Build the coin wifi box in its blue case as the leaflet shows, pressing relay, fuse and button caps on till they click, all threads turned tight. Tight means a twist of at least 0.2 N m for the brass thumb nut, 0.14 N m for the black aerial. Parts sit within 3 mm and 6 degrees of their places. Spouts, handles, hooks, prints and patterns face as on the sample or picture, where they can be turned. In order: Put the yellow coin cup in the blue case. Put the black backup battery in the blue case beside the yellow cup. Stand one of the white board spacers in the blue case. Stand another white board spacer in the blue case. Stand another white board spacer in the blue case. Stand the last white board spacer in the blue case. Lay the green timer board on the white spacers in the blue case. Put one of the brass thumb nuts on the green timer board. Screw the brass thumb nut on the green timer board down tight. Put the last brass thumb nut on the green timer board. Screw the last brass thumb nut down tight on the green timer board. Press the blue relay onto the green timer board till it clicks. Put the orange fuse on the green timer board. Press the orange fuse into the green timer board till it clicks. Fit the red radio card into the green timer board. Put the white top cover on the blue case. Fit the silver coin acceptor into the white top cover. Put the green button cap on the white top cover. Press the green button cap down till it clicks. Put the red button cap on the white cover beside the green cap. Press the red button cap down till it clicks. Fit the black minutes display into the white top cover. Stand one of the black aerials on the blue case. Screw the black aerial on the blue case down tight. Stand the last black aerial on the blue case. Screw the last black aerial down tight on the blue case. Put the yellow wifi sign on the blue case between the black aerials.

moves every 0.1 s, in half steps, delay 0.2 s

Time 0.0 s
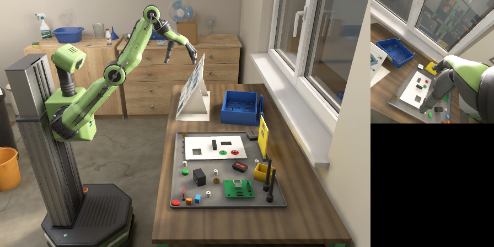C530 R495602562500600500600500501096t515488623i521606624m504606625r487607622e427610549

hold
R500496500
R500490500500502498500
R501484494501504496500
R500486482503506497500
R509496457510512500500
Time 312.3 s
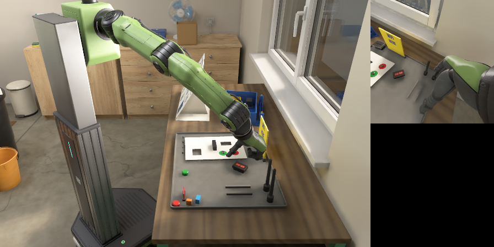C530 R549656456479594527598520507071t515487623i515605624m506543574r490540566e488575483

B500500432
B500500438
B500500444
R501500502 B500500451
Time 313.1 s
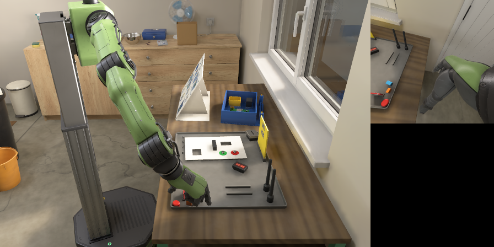C530 R501656410490594532594519474071t515487623i515605624m506543574r490540566e452575455

B500500487
R504500502 B500500494
hold
hold
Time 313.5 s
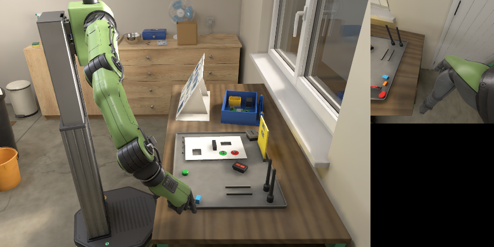C530 R493656405491594533593520469071t515487623i515605624m506543574r490540566e444575452

hold
R506506496498506496500t500503501i499497501
R513512491497512492500t500512501i499488501
R519522489495518488500t500511501i500488501
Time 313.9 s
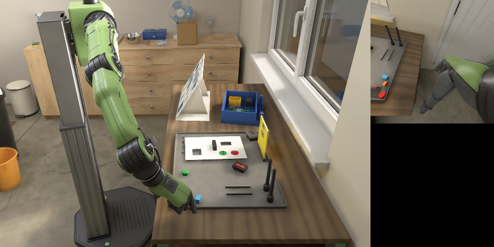C530 R493656405492594533593519468071t515487623i515604624m506543574r490540566e444575451

R523532488491524485500t500512500i500488500
R527540490491528483500t500512500i500489500
R527546494489530483500t500513500i500488500
R528548498489532483500t500513500i500489500
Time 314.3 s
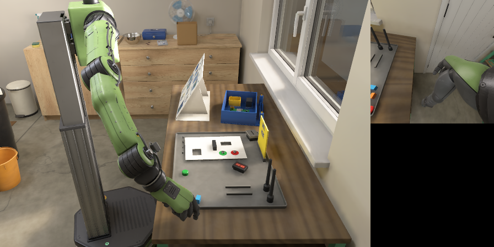C530 R498661402505596529588509454050t515501624i515590625m506543574r490540566e442577451

R528548502491534485500t500511500i500490500
R525548510491536485500t500509500i500495500
R525548516491536487500t500502500i500496500
R524544522493536487500t500502500
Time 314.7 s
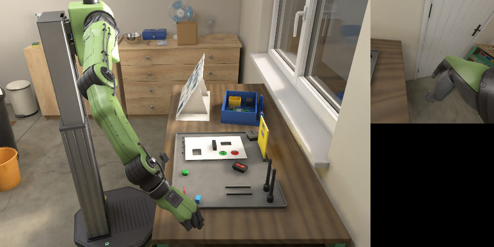C530 R504671402521596519576496435028t515517624i515576626m506543574r490540566e438583452

R522542526493534489500t501502499i501495499
R520538534495536492500t501512498i501486497m500500498r500501498
R519536539495536492500t500501500i499500500m500501500r500500501
R517530547496536494500i499504501r500500501
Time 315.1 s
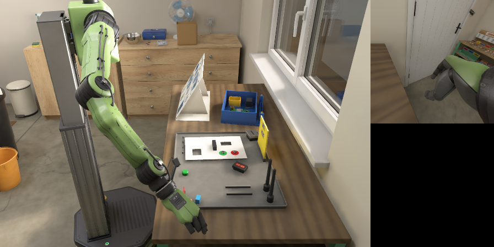C530 R509681406533594507556487418022t515520624i515572625m506543574r490540566e434591454

R512526553498536494500m500500501
R510520559498536496500
R507518565498536498500i500501500
R505514573500536498500
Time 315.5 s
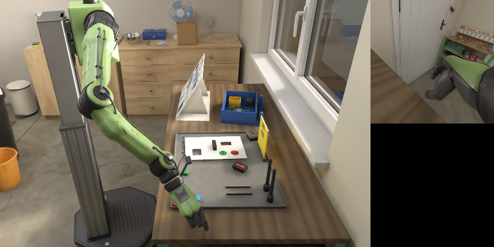C530 R513687416538592496532483407022t515521624i515573625m506544574r490540566e432599457

R502510576502536498500
R500506582504536500500
R496504588504534502500
R493500592506534504500
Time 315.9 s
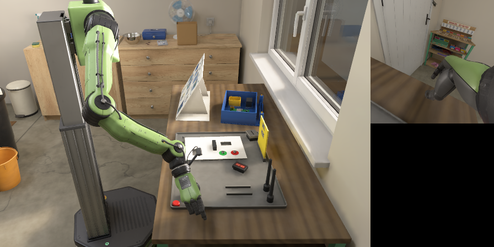C530 R514689431537592487506484401022t515521624i515573625m506543574r490540566e432609462

R489500593508532507500
R488506587510528507500
R489512575512522507500
R490522551510514505500
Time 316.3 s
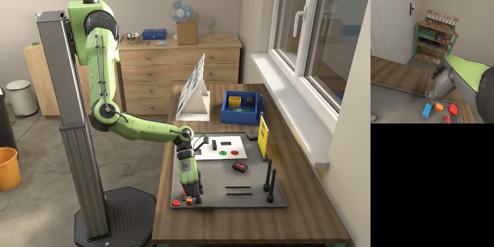C530 R512689450530594484483489402022t515521624i515573625m506543574r490540566e433619471

R492526529508508503500
R495520512504504502500
R500508504
hold
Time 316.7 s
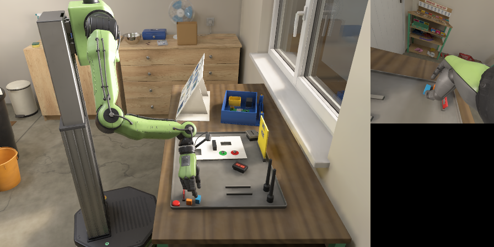C530 R510693460526596488474495404022t515521624i515573625m506543574r490540566e434626478

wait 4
R498500500
hold
hold
hold
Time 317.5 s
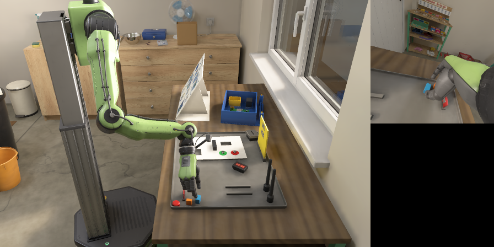C530 R510694460525596488474495404022t515521624i515573625m506543574r490540566e434627478

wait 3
R504516496502502498500
R508532495504502498500
R506536496506502498500
R504530498504500500500t500504500i500495500
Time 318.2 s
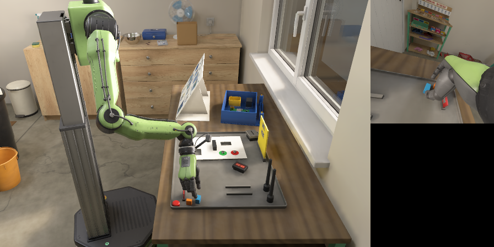C530 R510695459526596489473496404022t515521624i515573625m506543574r490540566e435627479

R500518500t500505500
R500506500i500494500
Rt500504500i500494500
Rt500503500i500494500
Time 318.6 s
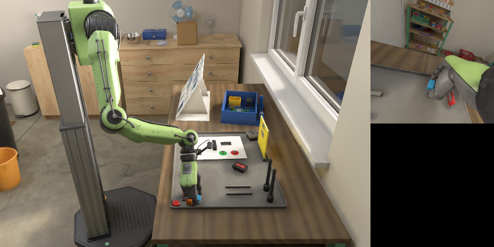C530 R511701459526596492473499404018t515523624i515570626m506543574r490540566e436629482

Rt500503500i500494500
Rt500501500i500498499
Rt501505499i501494498m500500499r500500499
Rt501510498i502491497m500500497r500500497
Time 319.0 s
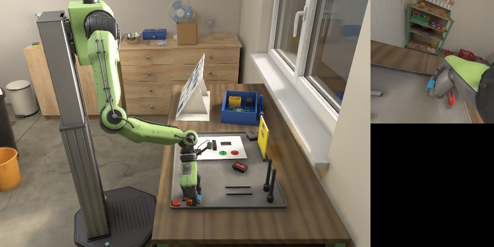C530 R511702459526596492473499404012t515526624i515565626m506543574r490540566e436629482

Rt501512497i502489497
Rm500500497r500500497
R500496500i501489497m500500497r500500497
R502480498496500500500m500500497r500500497
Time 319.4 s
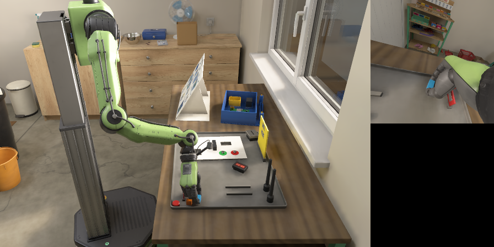C530 R511701459526596492473499404011t515527624i516564625m506543572r490540564e436629482

R502460494492500497500m500500497r500500497
R503442484488498497500
R504430474484496495500m500500497r500501497
R503422464480494493500
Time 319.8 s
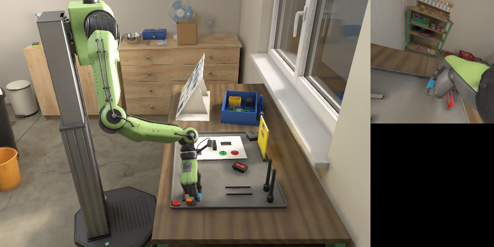C530 R511697458527596490473497404011t515528624i516564625m506543568r490540560e436628480

R497422456478488492500m500500497r500501498
R490440443478480492500
R485466435482474495500m500501498r500501499
R479500430490470497500
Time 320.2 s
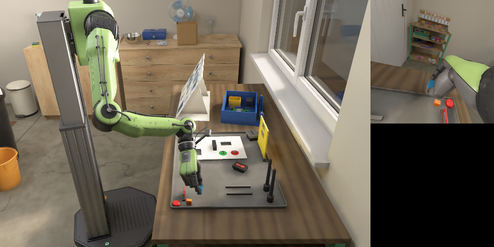C530 R512682451532592479477486404011t515528624i515564625m506543565r490541557e434618470

R473522430496468502500
R467534433502470504500r500501499
R462538439506474506500
R460534447508480507500
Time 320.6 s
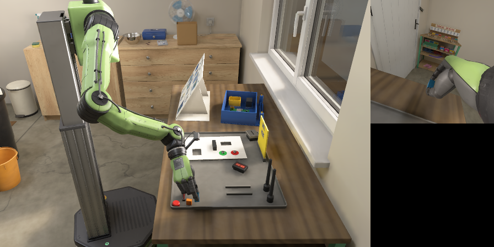C530 R508680436538590479497478402011t515528624i515564625m506544563r490542556e429603458

R461528455508484507500
R468520466506488506500
R476514476506490504500
R485508487
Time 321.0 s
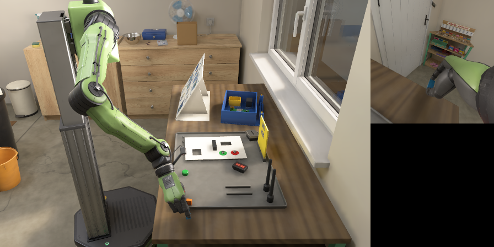C530 R500687425536593490514484402011t515528624i515564625m506544563r490543555e428594454

hold
hold
hold
R500496502
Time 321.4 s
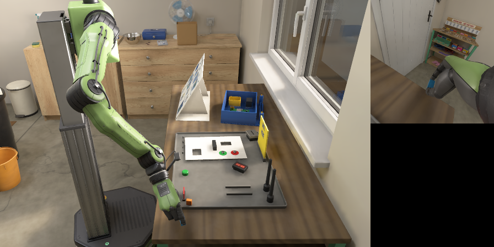C530 R497689422534594494518487403011t515528624i515564625m506544563r490543555e427592454

R500484502e502484498
R500468500e502468498
R500454502e504452498
R500446502e506442494
R500448500e504444496
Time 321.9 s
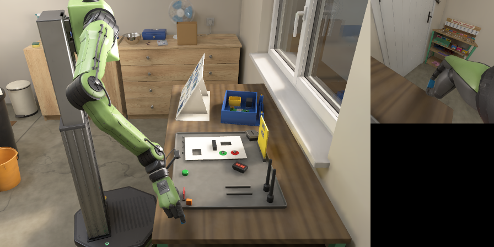C530 R497685422534594493518487403011t515528624i515564625m506544563r490543555e428589453

R500452500500500502500e502450498
R498456500e498458500
R500452500e500452500
R500452500e500454500
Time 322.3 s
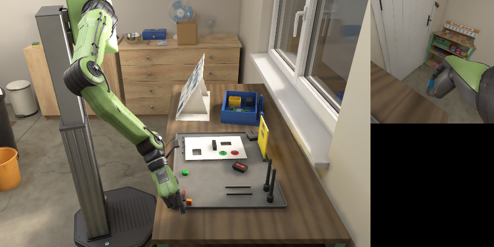C530 R497675422534594493519486403011t515528624i515564625m506544563r490543555e429577452

R502458502e496464504
R500472502e489482507
hold
R500498500
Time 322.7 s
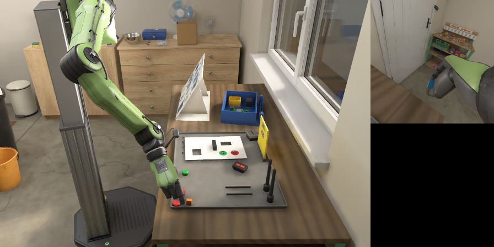C530 R496665422534594493519486403011t515528624i515564625m506544563r490543555e428568453

hold
hold
R500498500
hold
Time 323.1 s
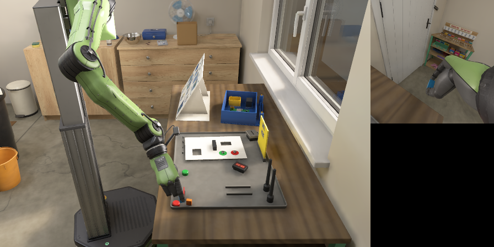C530 R496664422534594493518487403011t515528624i515564625m506544563r490543555e427567454

B500500504
B500500511
B500500520
R502500502500500500500 B500500529
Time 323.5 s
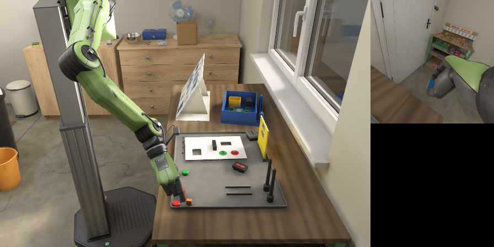C530 R497664423534594494519486403011t515528624i515564625m506544563r490543555e427567454

B500500537
R502498502 B500500545
R502498502 B500500552
B500500558
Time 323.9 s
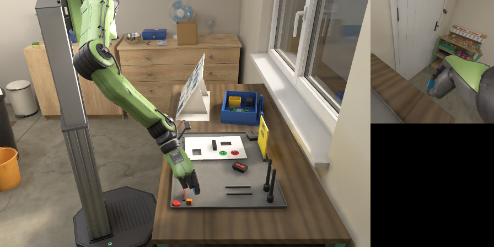C530 R510664432535594497528487405011t515528624i515564625m506544563r490543555e436567456

B500500564
R499500502 B500500569
B500500575
R501500503 B500500578
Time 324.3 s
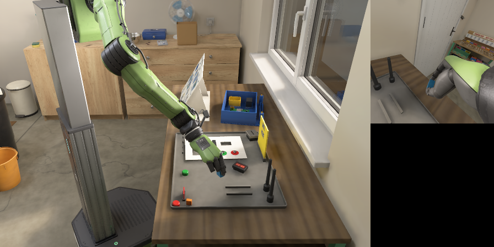C530 R532664455535594503544486411011t515528624i515564625m506544563r490543555e454567465

B500500581
R499498502 B500500583
B500500586
B500500587
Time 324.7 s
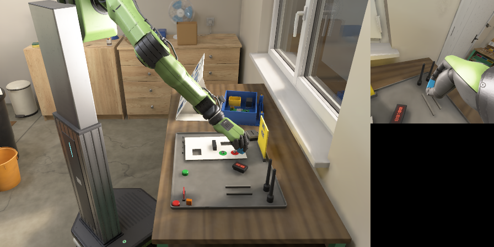C530 R555664489533594511563486423011t515528624i515564625m506544563r490543555e476568481

B500500587
B500500585
B500500583
B500500581
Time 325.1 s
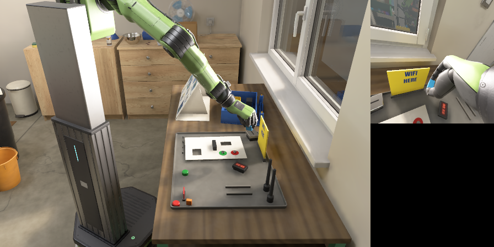C530 R569664532529594519580486442011t515528624i515564625m506544563r490543555e495568504

B500500577
B500500573
B500500567
B500500562
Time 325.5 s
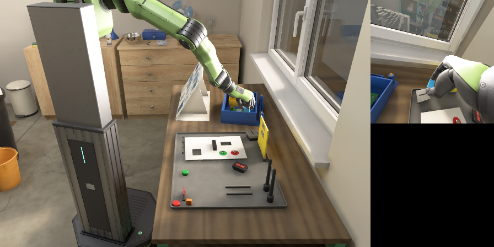C530 R573664573524594525591486462011t515528624i515564625m506544563r490543555e507568529

B500500555
B500500548
R501500497 B500500540
B500500533
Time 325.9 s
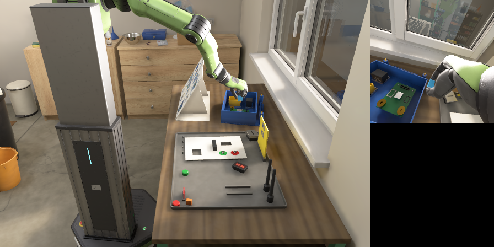C530 R569664605520594529597486478011t515528624i515564625m506544563r490543555e513568551

B500500525
R499498498 B500500517
B500500508
R500498498 B504500502
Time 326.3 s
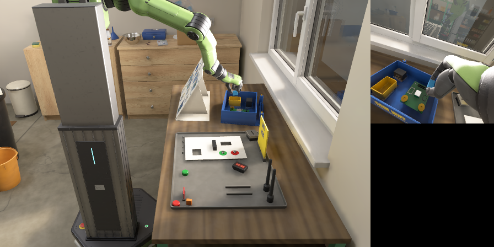C530 R566664620517594530598486487011t515528624i515564625m506544563r490543555e514568563

B514500499
B527500499
B539500500
B549500500
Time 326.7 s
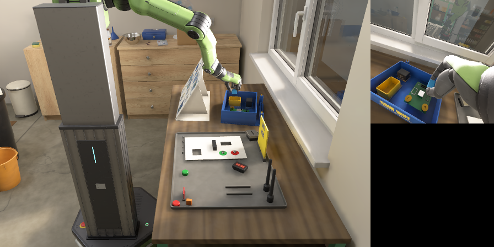C530 R565663623517594531598487488011t515528624i515564625m506544563r490543555e514567567

B557500500
B562500499
B565500499
B567500499
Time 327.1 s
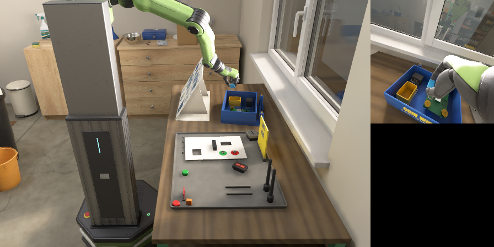C530 R566664646517594530598486488011t515528624i515564625m506544563r490543555e514567586

B565500500
B559500500
B552500500
B543500500
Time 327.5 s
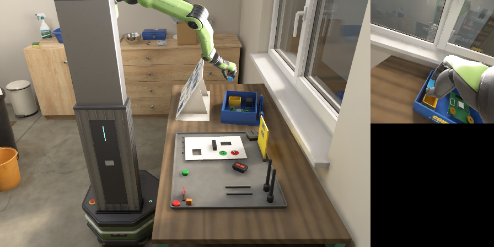C530 R566664673517594530598486488011t515528624i515564625m506544563r490543555e515567613

R501498494 B531500500
B518500500
B507500497
B501500486
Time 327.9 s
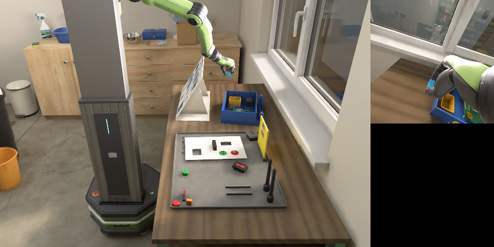C530 R566664690517594530598486488011t515528624i515564625m506544563r490543555e515567632

B499500467
R501498496 B500500450
R501500498 B500500443
B500500445
